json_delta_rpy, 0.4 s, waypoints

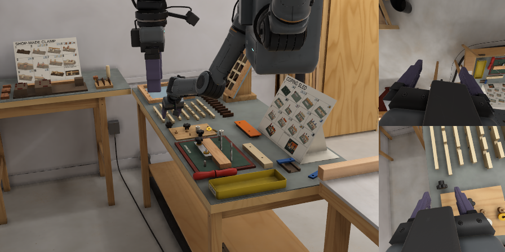R 368 -710 84, 16 -55 -82, -96 -29 0, 61. L 371 466 593, 0 0 -100, 0 -100 0, 94. Base. Camera 314 1497 883, -2 -93 -36, -100 3 -2

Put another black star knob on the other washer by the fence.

{"right": {"position": {"x": -0.8, "y": 7.9, "z": -23.3}, "rotation": {"roll": -13.3, "pitch": -4.2, "yaw": 0.9}}, "left": {"position": {"x": -0.2, "y": -0.1, "z": 0.3}}, "base": {"forward": -0.1, "left": 0.0, "turn_left": 0.0}}
